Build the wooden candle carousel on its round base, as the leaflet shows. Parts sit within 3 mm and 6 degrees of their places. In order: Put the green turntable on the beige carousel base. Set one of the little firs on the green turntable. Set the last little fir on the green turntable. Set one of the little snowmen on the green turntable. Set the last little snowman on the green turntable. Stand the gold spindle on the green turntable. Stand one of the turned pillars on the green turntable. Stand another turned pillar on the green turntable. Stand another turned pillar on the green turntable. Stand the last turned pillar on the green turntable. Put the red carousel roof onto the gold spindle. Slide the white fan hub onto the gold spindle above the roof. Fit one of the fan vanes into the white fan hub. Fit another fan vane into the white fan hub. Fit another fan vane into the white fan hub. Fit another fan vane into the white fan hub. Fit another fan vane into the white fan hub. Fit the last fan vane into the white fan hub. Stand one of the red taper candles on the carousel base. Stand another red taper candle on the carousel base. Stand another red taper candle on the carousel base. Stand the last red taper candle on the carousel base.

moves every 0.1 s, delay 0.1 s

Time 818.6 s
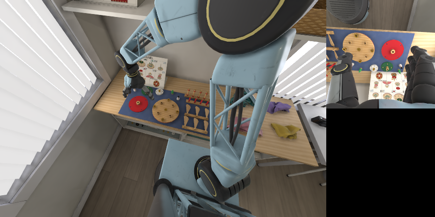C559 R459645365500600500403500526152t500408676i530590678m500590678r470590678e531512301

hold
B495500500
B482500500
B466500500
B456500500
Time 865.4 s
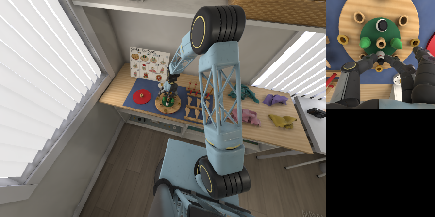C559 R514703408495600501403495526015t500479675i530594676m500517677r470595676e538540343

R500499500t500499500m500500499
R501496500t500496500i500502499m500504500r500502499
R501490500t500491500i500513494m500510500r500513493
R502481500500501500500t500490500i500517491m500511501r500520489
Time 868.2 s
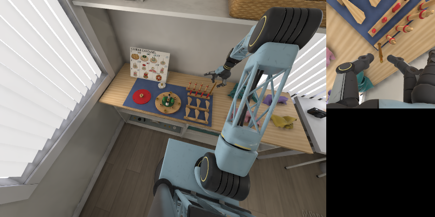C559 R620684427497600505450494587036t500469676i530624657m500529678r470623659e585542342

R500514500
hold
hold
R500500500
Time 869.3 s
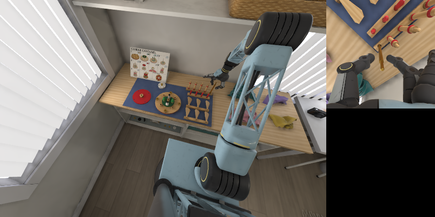C559 R619688427497600505450494586029t500473676i530624657m500525678r470622659e585544344

R500500500t500504500m500495500
Rt500504500m500495500
Rt500504500m500495500
Rt500504500m500495500
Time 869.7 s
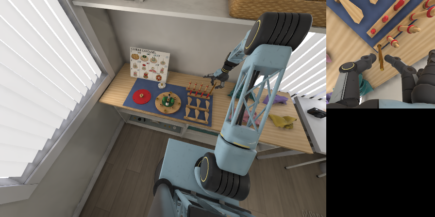C559 R619688427497600505450494586019t500477676i530624657m500519678r470622660e585544344

Rt500504500m500495500
Rt500504500m500495500
Rt500504500m500495500
Rt500504500m500495500
Rt500502499m500496498
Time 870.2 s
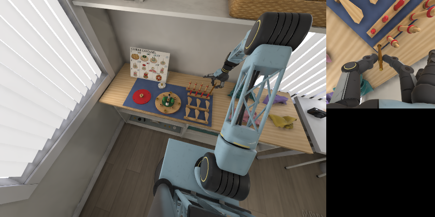C559 R619688427497600505450494586009t500482676i530624657m500514679r470622660e585544344

Rt500507497i500495504m500488494r500499500
Rt500512495i500493506m500480490r500495504
R500499500t500513494i500492506m500480490r500493506
R500491500t500513495i500492506m500480491r500494504
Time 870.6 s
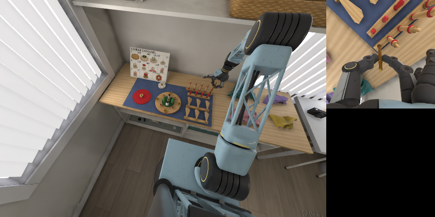C559 R619688427497600505450494586006t500483675i530618662m500512677r470615666e585544344

R499482499i500492506r500495503
R495471497i500492505r500496503
R488463493500501500500i500492505r500492505
R474460486500502500500i500492505r500493504
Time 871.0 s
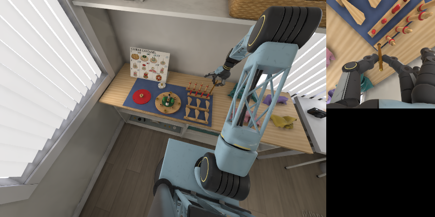C559 R617677426497600506451493587006t500483675i530608669m500512677r470608670e582537338

R459462479500503500500i500492505r500497502
R448469476500504500500i500492504r500497501
R443477475499504500500i500491504
R440484477499504500500
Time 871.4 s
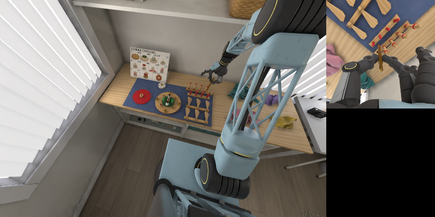C559 R596664416498600507455493589006t500483675i530598674m500512677r470602673e569523325

R437488480499505500500r500496502
R435492483499505500500r500495502e466487482
R434495486499504501500e467490485
R434498488499504501500r500496502e470493488
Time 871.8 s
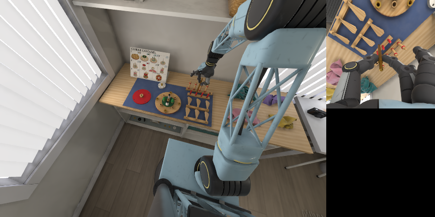C559 R569660408498600507462493592006t500483675i530595676m500512677r470597675e555516316

R434500489500504500500
R434502489500504500500
R433503490500504501500
R434505489499504501500
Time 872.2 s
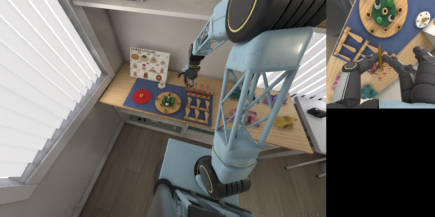C559 R540660403498600507468493594006t500483675i530595676m500512677r470595677e543515312

R436508489499504500500
R442513490500504500500
R452518491500503501500
R471519494500502501500
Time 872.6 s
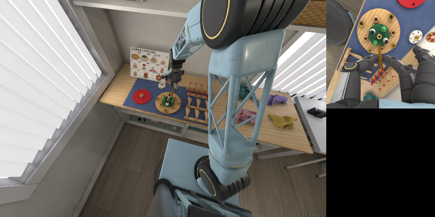C559 R515666399499600506473494596006t500483675i530595676m500512677r470595677e532517312

R487517497
R497512499
R500506500
R501502500
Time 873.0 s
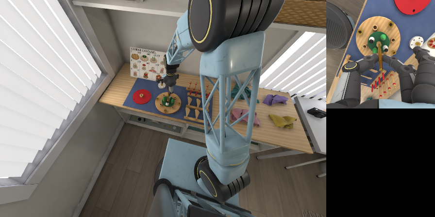C559 R511671398499600506474494596006t500483675i530595676m500512677r470595677e529519315

hold
hold
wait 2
R501501501
R501502501499500500500
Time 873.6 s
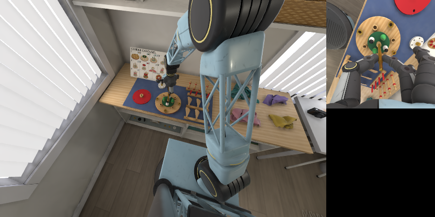C559 R512672398498600506474494596006t500483675i530595676m500512677r470595677e529520315

R500503501
R500505500
R500505499
R501505500
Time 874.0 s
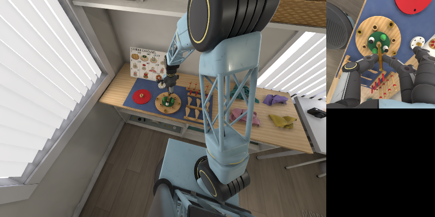C559 R512673398498600505474495596006t500483675i530595676m500512677r470595677e529521317

R500504500
R500505500
R500505500
R500505500
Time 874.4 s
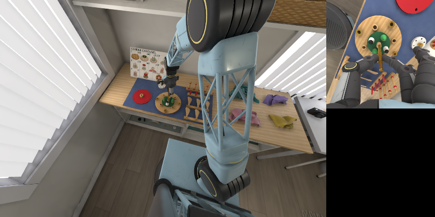C559 R512676399498600505474494596006t500483675i530595676m500512677r470595677e528522318

R500504500
R500503499
hold
hold
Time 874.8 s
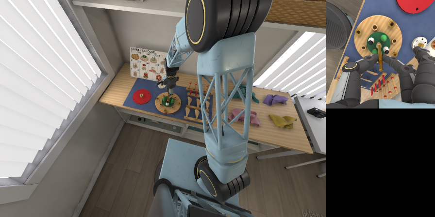C559 R512677398498600505474494596006t500483675i530595676m500512677r470595677e528522319

R500501500
hold
Rt500506498m500490496
R500500500t500499500m500499500
Rm500501500
hold
Rt500499500m500500499
Ri500502499m500501500r500502499
R500497500t500495500i500504498m500505500r500504498
R500493500t500490500i500516492m500512500r500516491
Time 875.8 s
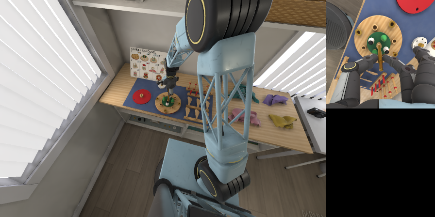C559 R512677398498600505474494596011t500480675i530596675m500515678r470595676e528522319

R502489500i500520489m500510500r500517490
R505487501t500495500i500516490r500516490
R514489506500502500500i500514490r500514490
R527497511500503499500i500510492r500512491
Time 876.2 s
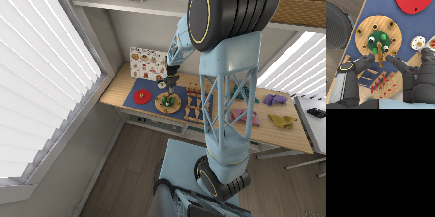C559 R513672399498600506474494597030t500472675i530615664m500525678r470614665e530520317

R540505519500505499500
R550508527500506500500i500502498e515510520
R553507535501506501500i500504496r500501499e517514524
R551507540501507500500i500504496e518517527
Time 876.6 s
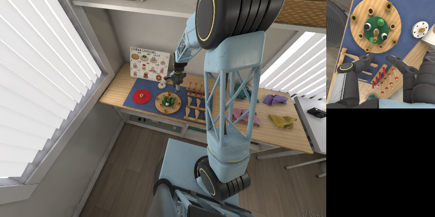C559 R531674408499600506482494598030t500472675i530621660m500526678r470624658e536524324

R548507543501507500500e518520529
R547507544500507500500i500504496r500502498
R546506544501507500500i500503497
R543507542501507500500
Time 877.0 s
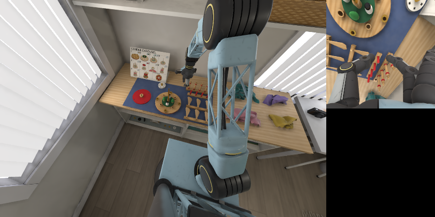C559 R552677427500600506492494600030t500472675i530622660m500526678r470623659e544534338

R536509534501506500500
R526512524501504500500
R515517514i500503497
R505523505
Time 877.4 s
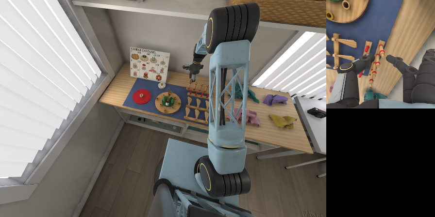C559 R566681441500600506500494600030t500472675i530621661m500526678r470623659e550543347

R500523501
R499517499i500503497
R500508500
R500503500i500503497
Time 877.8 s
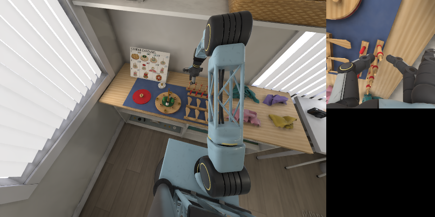C559 R566690441500600506500494600030t500472675i530619662m500526678r470623659e551547350

Ri500503497
R500500499i500503497
Ri500503497
hold
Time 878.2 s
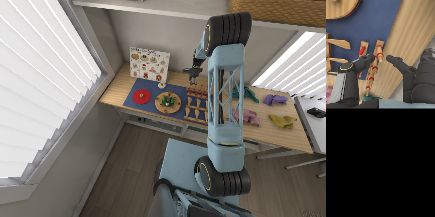C559 R566690441500600507500493600030t500472675i530616664m500526678r470623659e550547350

R500500500500501500500t500501500i500509493m500499500r500502498
Rt500504500m500496500
R500501500
Rt500504500m500496500
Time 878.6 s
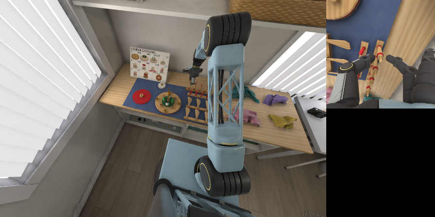C559 R566690441500600507501493600027t500474675i530622660m500524678r470622659e550547350

Rt500504500m500496500
R500500499t500504500m500496500
Rt500504500m500496500
R500500500t500504500m500496500
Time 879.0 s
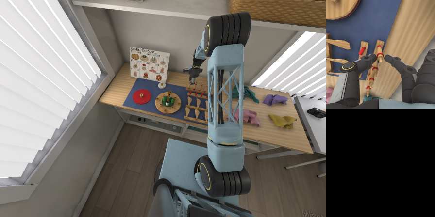C559 R566690441500600507500493600017t500478675i530623658m500519678r470622660e550547350

Rt500504500m500496500
Rt500501500m500499500
R500499500t500503498i500500499m500493497r500502498
R500492500t500509496i500497503m500485493r500498502
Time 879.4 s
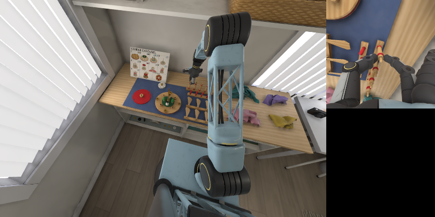C559 R566690441500600507500493600013t500481675i530623659m500517678r470622660e550547350

R498485499t500513495i500493506m500479491r500494505
R491482497i500492506r500492506
R482484495i500491506r500492506
R466485491i500493505r500494504
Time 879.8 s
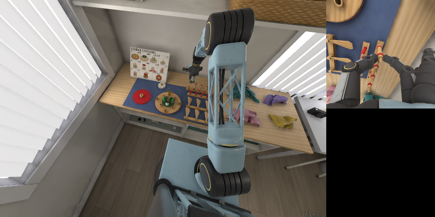C559 R562684440500600507500493600010t500482675i530613667m500515677r470611668e548543346

R451485486i500492505
R442484484i500492505
R439484483
R439484482i500494503r500503498e466488479
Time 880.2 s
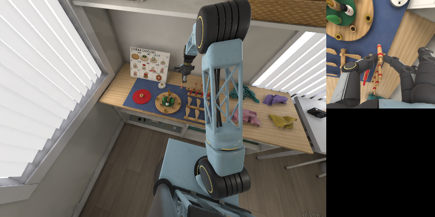C559 R539677434500600507501493600010t500482675i530604672m500515677r470604673e536536338

R440484480
R441483477i500496502
R445483475i500496502
R454488474
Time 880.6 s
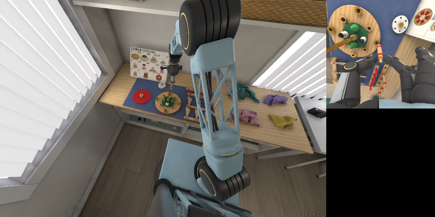C559 R514670424500600507501493600010t500482675i530599675m500515677r470604673e524530328

R465497477
R478513482i500497501
R487526489
R494528494
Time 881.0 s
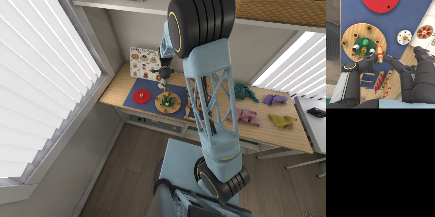C559 R502674416500600507501493600010t500482675i530595676m500515677r470604673e518530325

R498521498
R500511499
R500506500
hold
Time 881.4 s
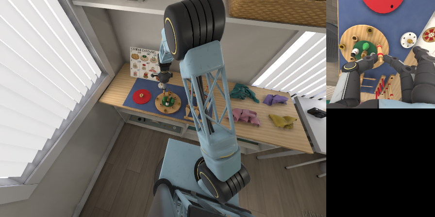C559 R502681415500600507501493600010t500482675i530595676m500515677r470604673e517533328

hold
hold
R501500500
R501502500
R501503499
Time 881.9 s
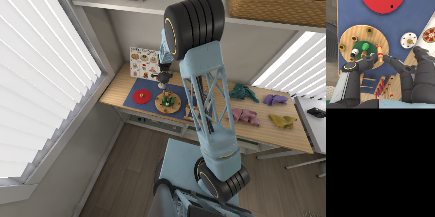C559 R502681415500600507501493600010t500482675i530595676m500515677r470604673e517533328

R501504499
R500504500
R500504500
R500504500
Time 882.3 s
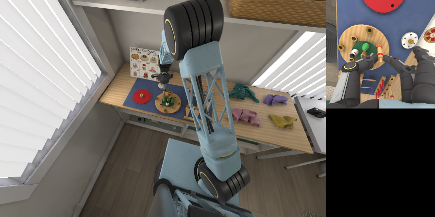C559 R502683415500600507500493600010t500482675i530595676m500515677r470604673e517534329

R501504500
R501505500
R500505500
R500503500
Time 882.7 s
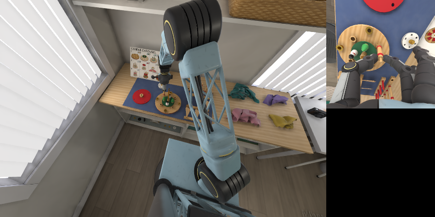C559 R502685415500600506500494600010t500482675i530595676m500515677r470604673e517535330

R500501500
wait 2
Rt500506498m500490497r500502499
R500500500t500500499m500499500r500501500
Rt500499500m500501500
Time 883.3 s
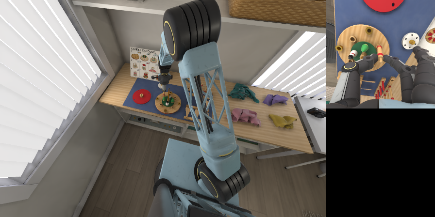C559 R502685415500600507501493600011t500481675i530595676m500516678r470605672e517535330

Rr500499500
Rt500499500m500500499
R501499500i500502499m500501500r500502499
R501496500t500494500i500504498m500505500r500507496
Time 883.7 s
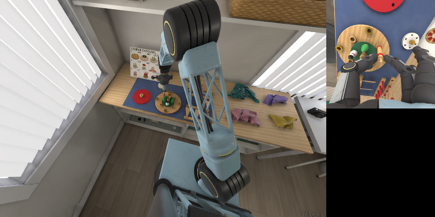C559 R502685415500600507500493600015t500480675i530595676m500518677r470600675e517535330

R500491500t500491500i500515492m500509500r500511493
R500480500t500493500i500520489m500507500r500514490
R501471500t500496501i500519488r500510493
R504465503500502499500i500513490r500514489
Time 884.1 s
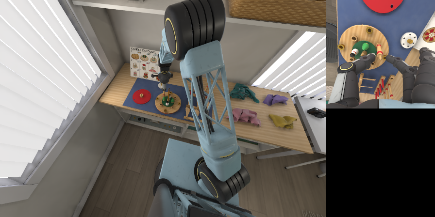C559 R502677416500600507500493600030t500472675i530616665m500525678r470611668e518531326

R508467506500503499500i500505495
R515480511500505499500i500508493r500509493
R527494515499507499500i500507494r500505496e503503506
R542504518499507499500i500507494r500505496
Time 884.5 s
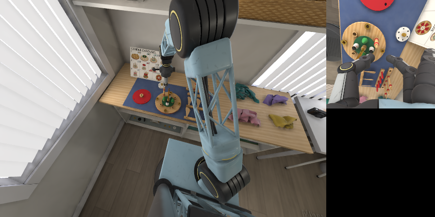C559 R509668420502600506508493599031t500472676i530621661m500526678r470622660e520529325

R553508518500507500500i500505496
R560509516500506500500i500503497
R562507515500505501500r500502498
R561507514500505501500
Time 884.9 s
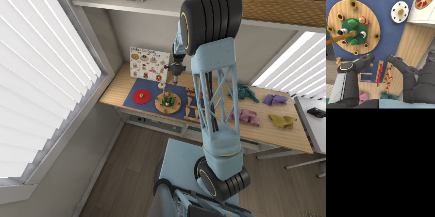C559 R533672427502600506517494598031t500472676i530624657m500526678r470623659e530532332

R563507514501504500500
R562507514501503500500
R561507514501503501500
R560510513500504500500
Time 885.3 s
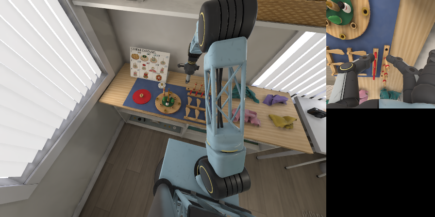C559 R560675433501600506522494597031t500472676i530625657m500526678r470623659e543535339

R555512512500503500500e523515517
R540515509501502500500
R526518505
R512522503
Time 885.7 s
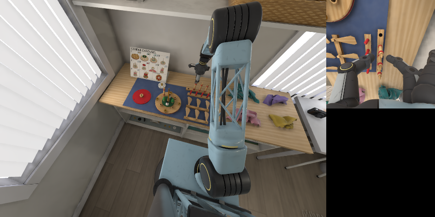C559 R578681438501600506525494597031t500472676i530625657m500526678r470623659e552542346

R504524501
R500520500
R499513499
R499506500
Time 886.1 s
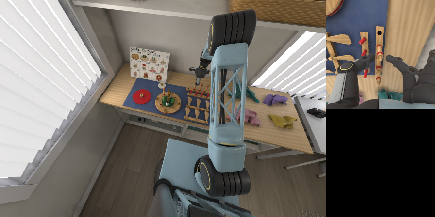C559 R580690438502600506525493596031t500472676i530625657m500526678r470623659e553546349

hold
hold
hold
R500500500500501500500t500504500m500498501r500502498
R499501500t500505500m500496501
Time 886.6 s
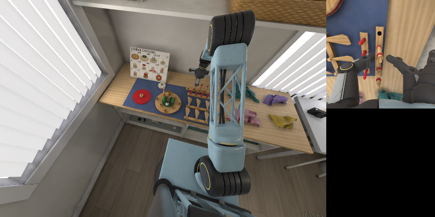C559 R579690438502600507526493596030t500472676i530625657m500525678r470623659e553546350

Rt500505500m500496500
Rt500505500m500494500
Rt500505500m500494500
Rt500505500m500495500
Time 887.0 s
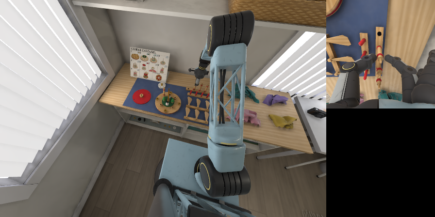C559 R579691438502600506526493596018t500478676i530625657m500519678r470622659e552546350

Rt500505500m500494500
Rt500502500m500498500
Rt500505498i500498502m500491496r500501499
R500499500t500510496i500493506m500483493r500498502
R500492500t500514494i500493506m500478490r500494505
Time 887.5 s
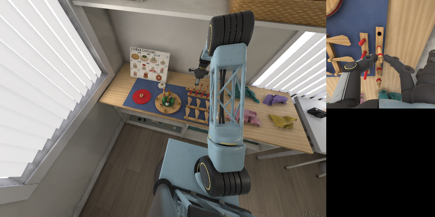C559 R579691438502600506526493596012t500481676i530624658m500516678r470621660e552546350

R499485500i500492506r500492506
R493484498500501500500t500515494i500492506m500478490r500492506
R483486496499502500500t500514494i500492506r500494504
R467489490499503500500i500492505r500498501
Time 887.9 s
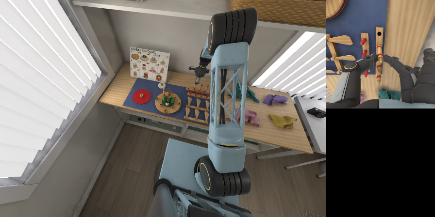C559 R577685437502600506527493596010t500482676i530614666m500515678r470609669e550543347

R455490482500505500500i500492505
R451489470500507500500i500492505r500503498
R453489461500507500500i500492505
R458490453500506500500i500492504r500504497
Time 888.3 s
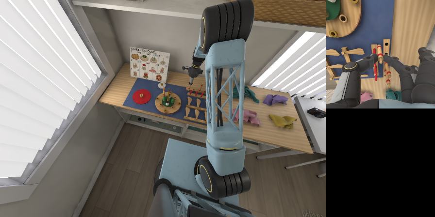C559 R558681428502600506535494593010t500482675i530604672m500515678r470604673e538534336

R462491448500506500500
R464492446499506500500e477476463
R464493447499505500500i500497501
R461494449499504500500
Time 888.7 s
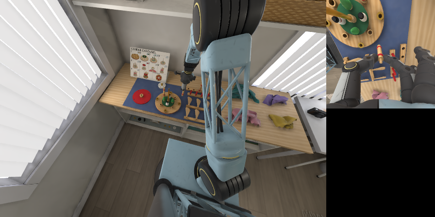C559 R542677405503600507544493590010t500482675i530597675m500515678r470602674e529523320

R461496451499504500500
R463501457499504500500
R468506465499503500500
R480510478499502500500
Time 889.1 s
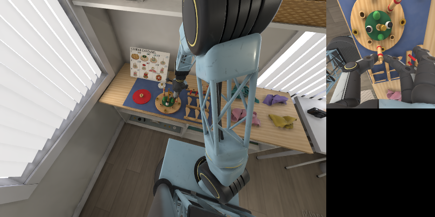C559 R526676386503600507549493587010t500482675i530595676m500515678r470602674e522517308

R491512490499501500500
R497510498
R499505500
R500501500
